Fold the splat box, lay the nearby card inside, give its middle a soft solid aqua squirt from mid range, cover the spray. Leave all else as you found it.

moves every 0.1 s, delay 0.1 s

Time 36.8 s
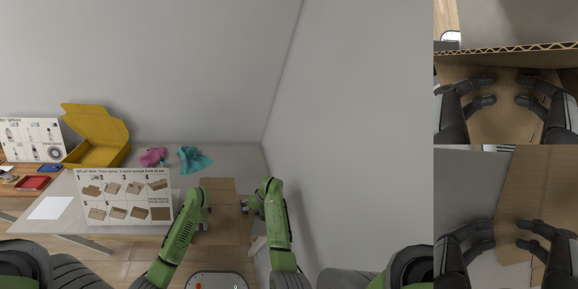C544 R543696325480598501402480500034t519474631i518524631m482524630r482475631e550642249 L482697314500600501497499600026t518522628i518480627m482479628r482520628e451642244

R497486499500500513500t500504500 Lt500499502i500500502m500500502r500500501
R494480500500500509500r500504499 Lt500503504i500496504m500496504r500504504
R489476499t500505498 Lt500504504i500495504m500495504r500506504
R485475499t500507498r500505499 Lt500505504i500494504m500494504
R480477499t499508497r500506499 Li500493504m500493504r500507504
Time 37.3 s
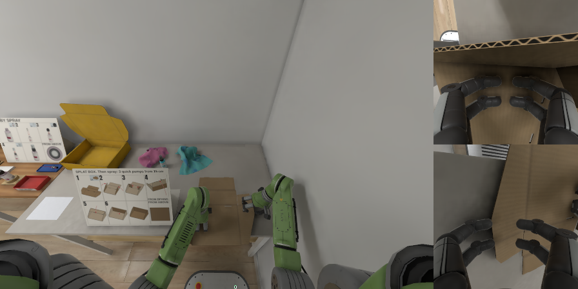C544 R541688325463593501407463500036t519472632i518524631m482524630r482473631e550641249 L482697314500600501497499600015t518517626i518486626m482486626r482514626e450642243

R476480499 Lt500505504i500493504m500493504r500507504
R473484499t500508497r500506499 Li500493504m500493504
R471488499t500507499 Li500493504
R470492499499500500500r500502501 Lr500506504
R470496499499500498500r500499502 Lm500494504
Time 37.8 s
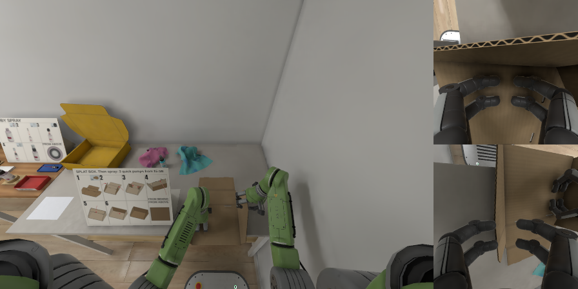C544 R532677325464593501407464500029t518479628i518524631m482524630r482480628e549639251 L482697314500600501497499600019t518519627i518484626m482483626r482517627e451642244

R470500499499500498500t500500502r500497503 Lt500505504
R471504500t500498503r500495503
R472509500t500496503r500494504
R474513500t500495504r500493504 Lr500506503
R479517500t500494504r500492505
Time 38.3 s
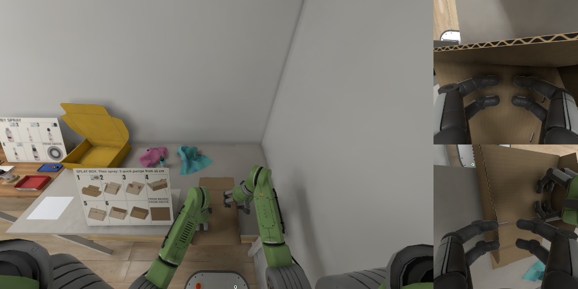C544 R518676325467594500406467500026t518482628i518524631m482524630r482482628e548640252 L483697314500600501497499600020t518519627i518483627m482483627r482517627e451642244

R484516500t500495502r500497501
R489511500r500500499
R494506500
R497503500r500501499
hold
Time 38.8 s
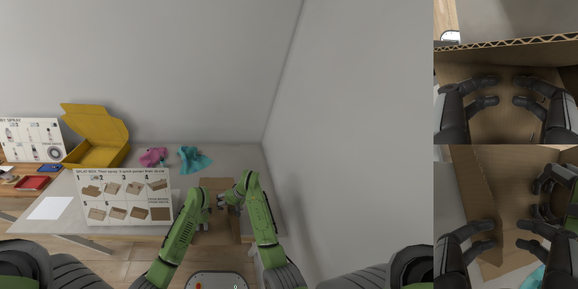C544 R511682325466594500406466500033t518475631i518524631m482524630r482475631e547642252 L482697314500600501497499600020t518519627i518483627m482483627r482518627e451642244

Rr500501499
Rr500501499
R501500501500500499500t500500501
R513496500500500494500t500501500
R525492501500500489500r500500501
